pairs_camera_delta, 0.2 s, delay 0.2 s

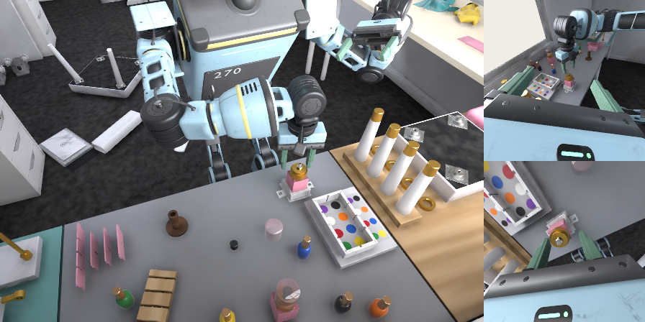R 143 6 792, 3 69 73, -100 4 -1, 55. L 312 -278 789, -58 76 -31, -68 -24 69, 110. Base. Camera 737, -2 -66 -75

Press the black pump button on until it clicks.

R: position x=-71 y=+57 z=-19 rotation rx=-11.6 ry=-2.9 rz=-7.1 grip=-9 | L: position x=-1 y=+1 z=+0 rotation rx=+0.1 ry=+0.0 rz=+0.0 | base forward=+0 left=+0 turn_left=+0.0
